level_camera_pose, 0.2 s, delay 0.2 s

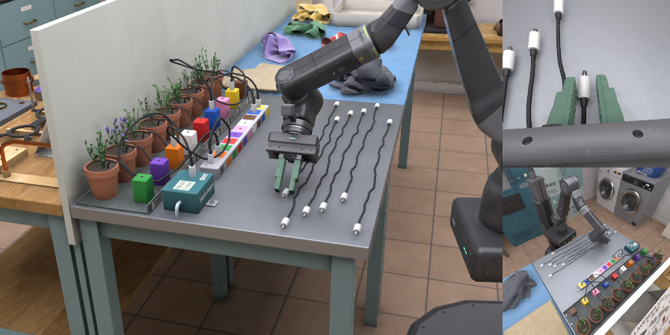R 57 620 1191, -23 64 -73, -96 0 29, 20. Base. Camera 640, -1 43 90, 100 3 0
R514655548477564427404500529020 B500500500

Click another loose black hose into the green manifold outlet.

R514656548
